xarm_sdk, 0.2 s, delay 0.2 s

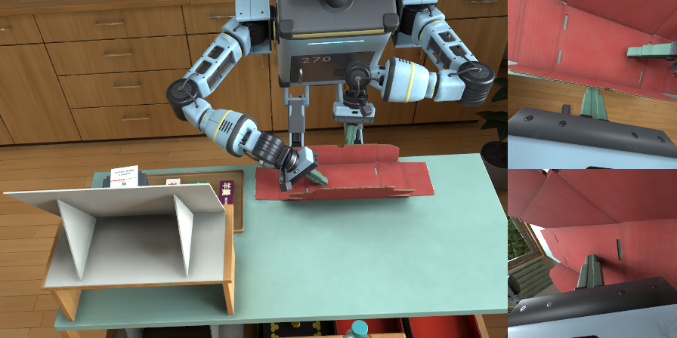R 527 -70 15, -2 72 -69, -2 -69 -72, 0. L 428 18 60, 35 -10 -93, -4 -99 9, 0. Base. Camera 1599 -212 1184, -70 -3 -72, 1 100 -6
right.set_servo_cartesian([527.4, -69.5, 15.3, -133.6, 1.5, 0.1])
right.set_gripper_position(0)
left.set_servo_cartesian([427.9, 17.6, 60.1, 174.3, -20.4, -0.2])
left.set_gripper_position(0)
base.move(0.0, 0.0, 0.0)

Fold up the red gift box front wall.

right.set_servo_cartesian([525.2, -68.5, 1.6, -135.0, 2.1, 0.3])
right.set_gripper_position(1)
left.set_servo_cartesian([469.5, 17.3, 49.7, 174.2, -20.7, 0.0])
left.set_gripper_position(3)
base.move(-0.1, 0.0, 0.0)
